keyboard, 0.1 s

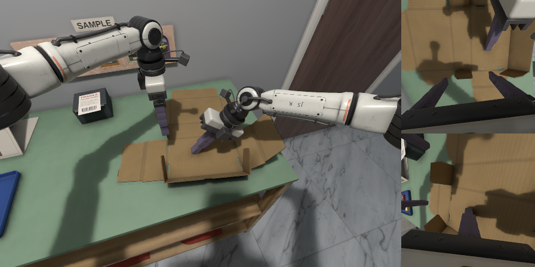R -19 509 356, -58 81 -6, 81 58 9, 0. L -123 426 430, 1 100 -4, 21 -4 -98, 125. Base. Head -2 50. Camera 1284, 0 76 64, 100 0 0

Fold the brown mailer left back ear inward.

L> a1 f8 s1 k1 e2
